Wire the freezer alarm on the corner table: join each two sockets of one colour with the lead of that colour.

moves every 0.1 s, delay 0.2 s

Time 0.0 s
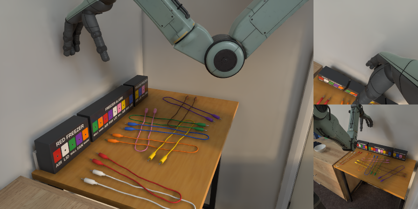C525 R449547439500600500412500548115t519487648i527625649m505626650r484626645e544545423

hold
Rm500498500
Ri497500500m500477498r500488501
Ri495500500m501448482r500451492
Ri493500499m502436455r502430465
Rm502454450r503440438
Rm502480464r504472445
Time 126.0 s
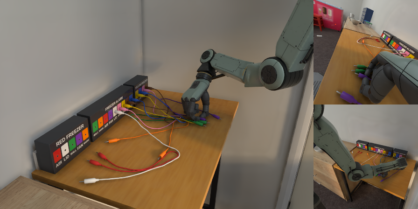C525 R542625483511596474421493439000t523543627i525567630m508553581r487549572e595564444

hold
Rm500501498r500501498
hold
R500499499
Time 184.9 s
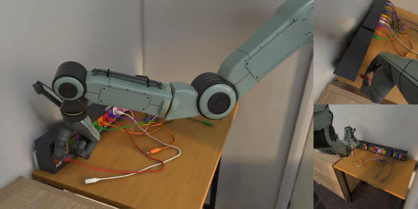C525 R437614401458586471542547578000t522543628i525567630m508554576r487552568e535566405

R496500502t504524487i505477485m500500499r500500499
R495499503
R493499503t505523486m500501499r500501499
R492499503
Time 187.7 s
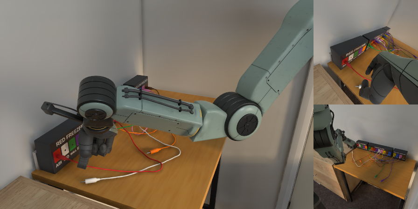C525 R455611394473596493508509599008t522537628i524576630m508552589r487548579e548576396

R503509499504497501500
R501503500501499500500
R500500500
hold
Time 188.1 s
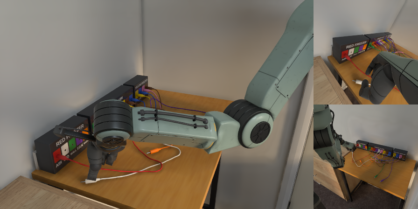C525 R458616393472596500500500600008t522537628i524576630m508552589r487548579e556581395

R499500500
R491502498500501500500
R483506496500502500500
R484513496500502500500
R489520497
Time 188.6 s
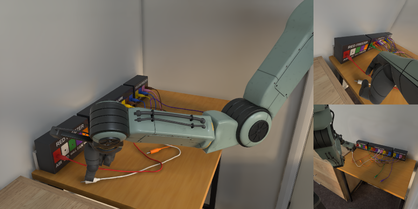C525 R456616392472596500500500600008t522537628i524576630m508552589r487548579e554580394

R495519499500501500500
R500514500
R504507501
R507503502
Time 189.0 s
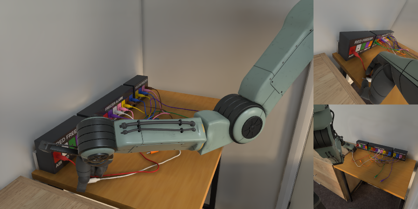C525 R452624391473596501503500600008t522537628i524576630m508552590r487548579e550576393

R508500502
R509500502i500499501
R509501502
R508502502t500501500
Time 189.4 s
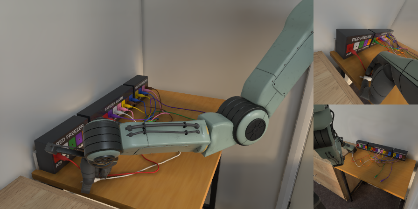C525 R454625392473596501502500600008t522537628i524576630m508552589r487548579e552578394

R505502501t500504500i500496500
Ri500495500
R500502500i500495500
Rt500502500i501495500
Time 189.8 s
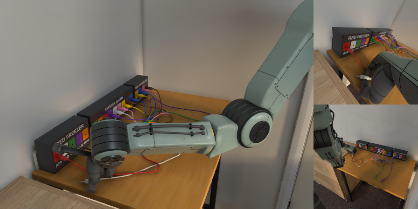C525 R457626393473596501502500600004t522539628i524573631m508552589r487548579e555580395

Rt500502501i501495500
Rt500503501i501495500
Rt500502499i500496498m500500499r500500499
R500503500t501507496i501492495m500500496r500500497
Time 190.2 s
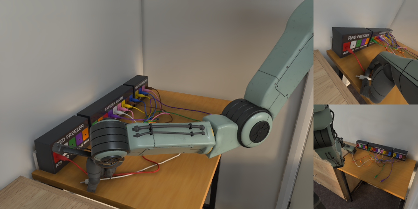C525 R457626393473596501503500600000t522541629i525568631m508552590r487548579e555580394

Rt501511495i502489494r500500496
Rm500500496
Rm500500496r500500497
Rm500500496r500500497
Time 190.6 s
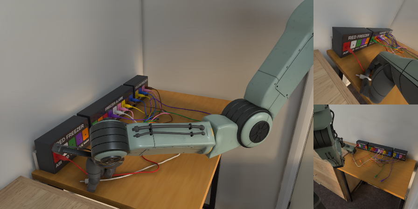C525 R457626392473596501502500600000t522542628i525566630m508552586r487548576e555580394

R500502501m500500496r500500497
R500498501m500500496r500501497
R500494501499500500500m500500496r500501497
R499489501497503500500t501509496m500500497r500501497
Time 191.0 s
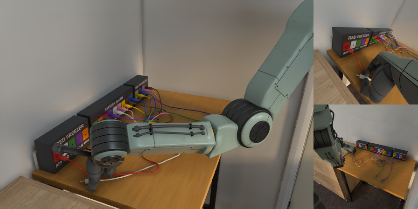C525 R457626393473596501502500600000t522542629i525566630m508552581r487548573e555580394

R499486502495506500500t501506497i501494497m500501497r500501497
R498480503492508499500t501505498i501495498
R496475505489510499500m500501498r500501498
R492472509486507499500i500494497r500502499
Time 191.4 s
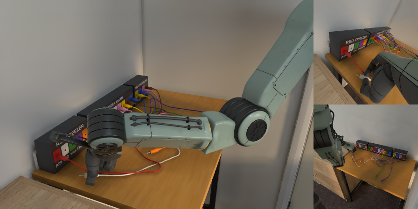C525 R457621393473596497508506599000t522542629i525566631m508553577r487550569e554579395

R489475514484503500500t500506497
R487484518485506501500
R486493518488511501500
R488499514491513501500i501494497
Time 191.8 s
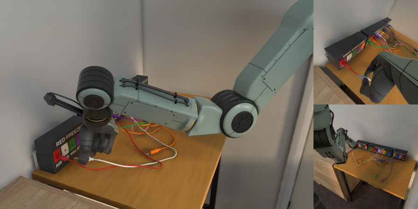C525 R453609397472594479518527595000t522542629i525567631m508554575r487552567e547576399

R492503511492515501500
R494506510493516502500t501507497i502493496
R496509510494515502500t501508497i502492496
R498509506496513502500t501509496i502491495
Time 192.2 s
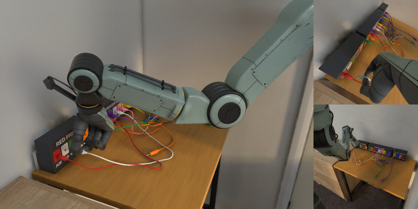C525 R448609403465589472537540584000t522542629i525567631m508554575r487552567e542573405

R498507504497511502500t500506497i500494497
R497503502498506501500t500505497i500495497
R496501503
R497500502
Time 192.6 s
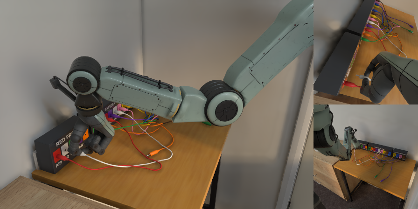C525 R446613405457587474550547573000t522542629i525566631m508554575r487552567e541572407

Rt501506498
hold
hold
R494502503498500497500
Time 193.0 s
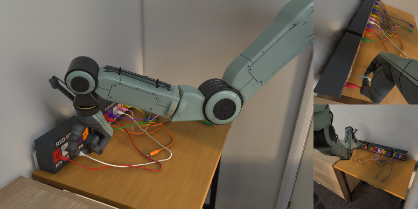C525 R445613406457587474551547572000t522542629i525566631m508554575r487552567e540571407

R488505505496500494500
R489504505497500495500t501506497i501494497
R494501504t501507497i501493497
R497499502t501506497i501494497
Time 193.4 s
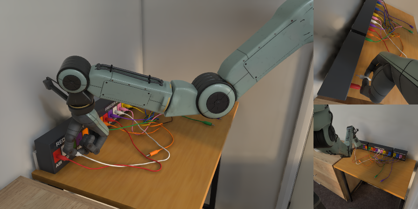C525 R442614407462588471553546571000t522542629i525567631m508554575r487552567e536567408

R497499502
R496500502i501495497
hold
R498500501i501494497
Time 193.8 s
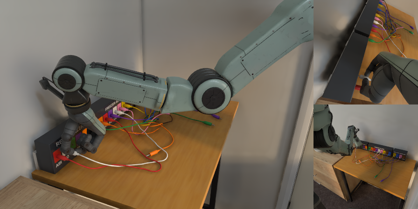C525 R441614408463588471554546571000t522542629i525567631m508554575r487552567e533565409

Rt501507497i501493497
Rt501508497i501492496
Rt502509496i502491495
Rt502512494i502488493m500500501
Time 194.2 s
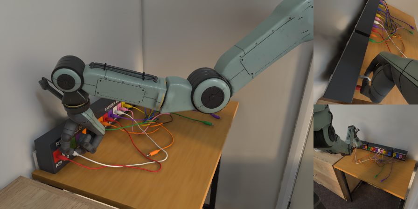C525 R440614408463588471554546571000t522542629i525567631m508554575r487552567e533564409

Rt503519489i504481488m500500502r500499501
R498499501t504524485i505477484
R497500501t504525485m501500500
R496500502i505477484m500500499r500501499
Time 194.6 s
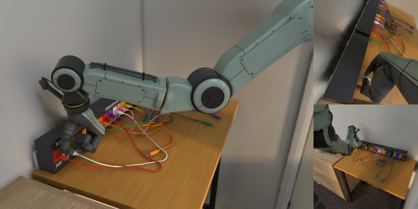C525 R440614408463588471554546571000t522543629i525566631m508554577r487551568e533564409

R494499503
R493499504
R492500504
R490499505
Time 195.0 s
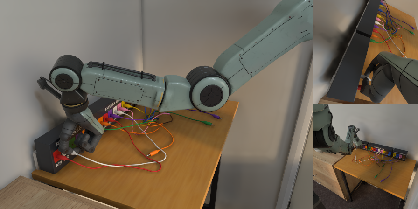C525 R439614408463588471554546571000t521544629i525566631m508554576r487552567e532563409

R488498506
R487499506
hold
hold
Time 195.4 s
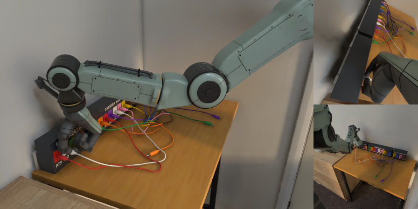C525 R437614410463588471554546571000t518545628i525567631m508554576r487552567e530561409

hold
R495499501t506518490i504481488
R497499500t502506497i501493497
R498499500t500499500i500499500
R499499500i500501500
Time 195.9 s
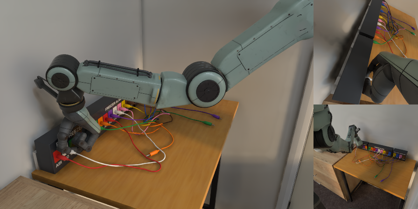C525 R437614410463588471554546571000t518545628i525567631m508554576r487552567e529561410

R499499499t500499500
R500498499t500499499i500500499
R502494499t500497500i500502499
R503491498t502494500i500506498m500499504r500498503
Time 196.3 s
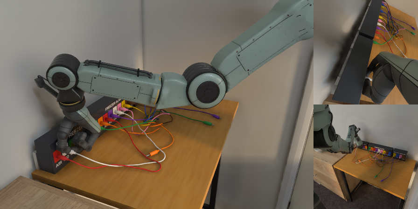C525 R437614410463588471554546571000t517543628i524569632m508554576r487552567e530561410

Rt504496501i500505498m500499508r500497507
R501497499i500504498m500498509r500497508
Rt503500501i500501500m500500507r500498507
Ri500499500m500500506r500500505
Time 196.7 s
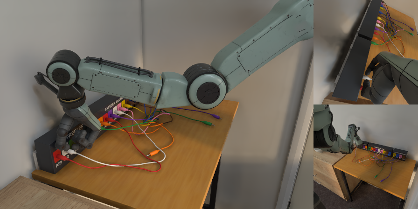C525 R438611409463588471553546571006t519539628i524575630m508553580r487550570e530562409

Ri500498501r500500504
R500497500e500496500
R500490500e500490500
R500483500e500484500
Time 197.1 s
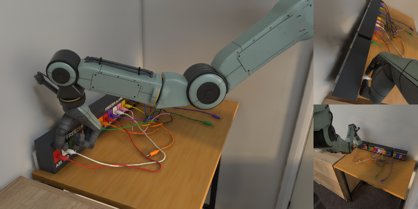C525 R438611409463588471554546571006t522538629i524575630m508552588r487549578e530562409

R500479501e500481500
R501476501e499480500
R501476500e499480500
R500481500e500480500
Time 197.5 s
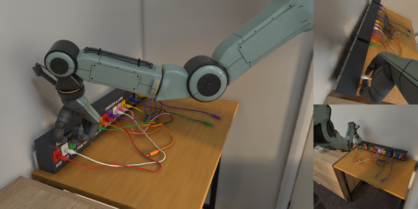C525 R437604409463588471553546571006t522538629i524574631m508552589r487548579e530555409

R500481500e500480500
R500480500e500480500
R500480500e500480500
R500481500e500480500
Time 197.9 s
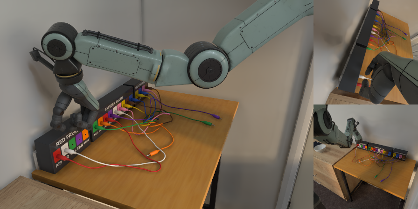C525 R438594409463588471554546571006t522538629i524574631m508552589r487548579e530546409

R500480500e500480500
R500480500e500480500
R500480500e500480500
R500481500e500480500
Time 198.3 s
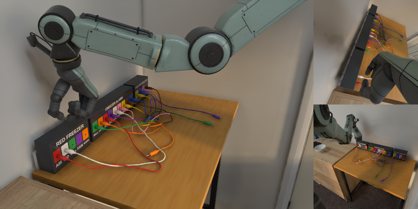C525 R438585409463588471554546571006t522538629i524574631m508552589r487548579e530537409

R500484500e501481500
R500490500e501484500
R501496500
hold
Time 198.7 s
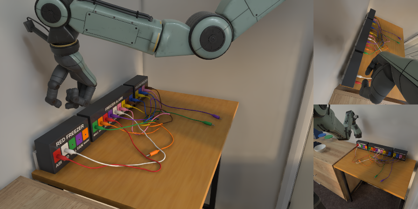C525 R437577409463588471554546571006t522538629i524574631m508552589r487548579e530528409

hold
hold
hold
R511503507501498500500t500498500i499501500
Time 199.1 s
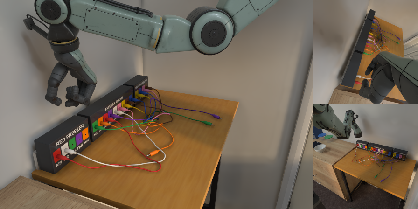C525 R438576409463588471554546571006t522538629i524574631m508552589r487548579e530527409

R522506514503494499500
R532509520504486499500i500501500
R537511523504477499500
R539513524505471499500
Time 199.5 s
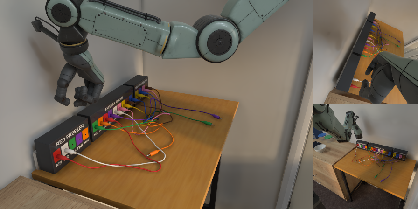C525 R444578413465589471548544576008t522537629i524575631m508552589r487548579e534532411

R539512525505469499500
R539512524505468500500
R540513525505468501500
R540513525505467502500
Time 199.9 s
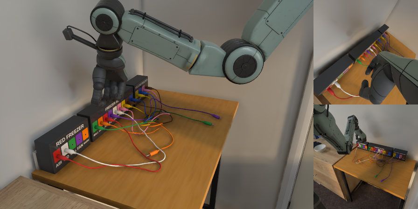C525 R462583424480592465511537592008t522537629i524575631m508552589r487548579e553547415

R539512524505468502500
R538512523504469503500
R536512522503470503500
R535511521503471503500
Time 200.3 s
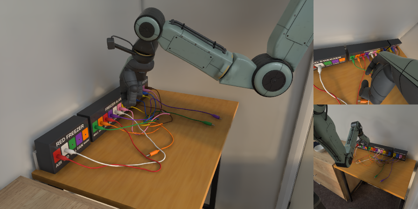C525 R480589435495594466463530588008t522537629i524575631m508552589r487548579e575558420

R534510521503472504500
R533511520502473504500
R531510519501474504500
R530510519501474504500
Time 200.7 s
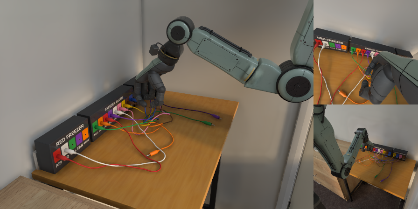C525 R496594445503595470427523565008t522537629i524575631m508552589r487548579e594562421

R531510519501474503500
R531510518501474503500
R530510518500475504500
R531510519499474503500
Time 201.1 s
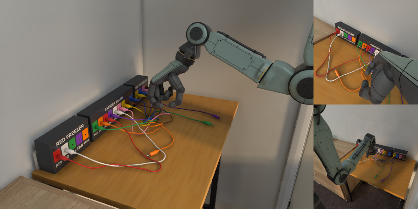C525 R510598453509596474406517531008t522537629i524575631m508552589r487548579e604563419

R532510519499473503500
R533510520498472503500
R535511521498471503500
R536512522497470503500
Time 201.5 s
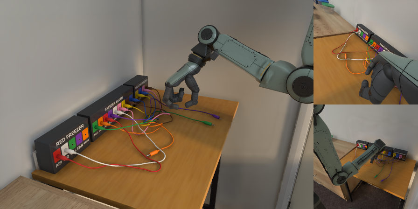C525 R524602462512597477401510491008t522537629i524575631m508552589r487548579e605563420

R536515521497473503500
R533518520497480502500
R525521515497486501500
R515522509498489500500
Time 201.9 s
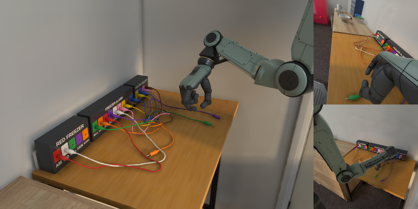C525 R540609471514597479412502452008t522537629i524575631m508552589r487548579e601562428

R507515504499494499500
R502505501500498499500
hold
hold
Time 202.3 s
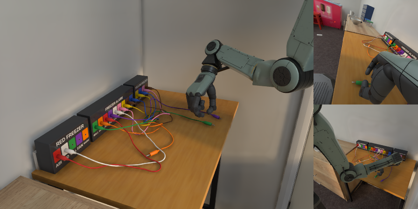C525 R546616475516596477419499441008t522537629i524575631m508552589r487548579e599561434

R502510498
R504519497
R503519498
R501514499
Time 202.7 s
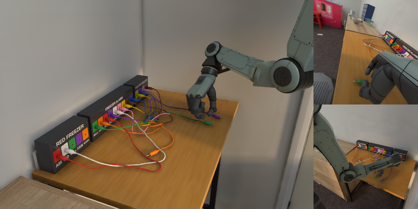C525 R547619474516596478419500441008t522537629i524575631m508552589r487548579e599561433

R500510500
R499506500t500502500i500498500
R499504500t500506500i500495500
Rt500505500i500495500
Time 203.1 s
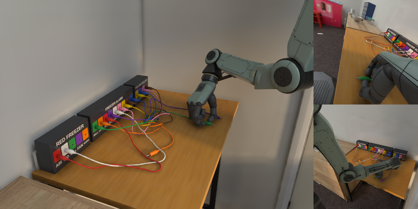C525 R547625474516596478419500441008t522537629i524575631m508552589r487548579e600562433

R500502500t500503500i501495500
Rt500502500i501495500
Rt500497500i500499500
Rt500501499i500497498m500500499r500500499
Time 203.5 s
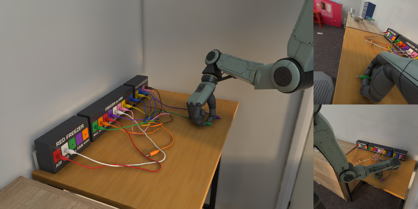C525 R547625474516596478419500441001t522541628i524570631m508552589r487548579e599561433

R501503499t501505497i501494496m500500496r500500496
Rt501508496i502492495
Ri501493497m500500496r500500496
Rt500509497i501492497m500500496r500500497
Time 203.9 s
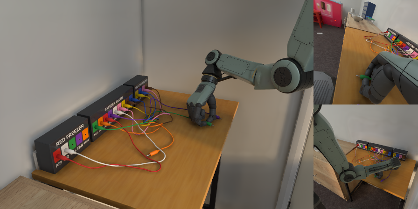C525 R547626474516596478419500441000t523542627i525568629m508552587r487548577e600562433

R500501499m500500496r500500497
Rm500500496r500501497
R500501499t501512495i502490495m500500496r500501497
R500497499500501500500t502519490i503483490r500501497
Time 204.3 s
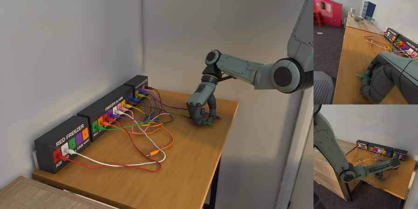C525 R547626474516596478419500441000t523542627i525567629m508552582r487549573e599562433

R499489498500503500500t503523487i504480487m500501497r500501497
R496475494500508499500t502520490i503482490
R492464488501514499500t501515492i502486492m500501497r500501497
R485467479501520499500t501511495i502489495m500501497
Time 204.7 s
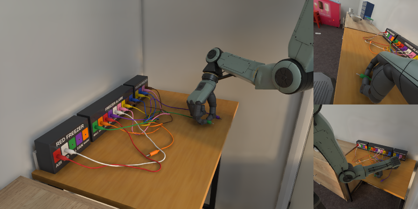C525 R547622473516596478417500444000t523544628i526567630m508553578r487550569e600562432

R479475472500524498500t502514493i503486493m500501498r500501498
R474485467500525498500t502516491i503484491
R471493466500525499500t502519489i502482489m500500501r500501500
R470497466500525500500t503521487i505480487
